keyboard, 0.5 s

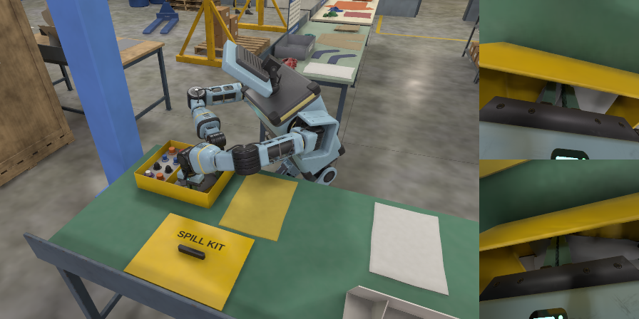R -113 976 1193, 0 100 0, -37 0 -93, 3. L -224 975 1069, 0 100 0, -92 0 38, 12. Base. Camera 996, -1 59 81, 100 1 0

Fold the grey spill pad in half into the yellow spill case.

R> a4 r9 w2 x1 L> r8 x5
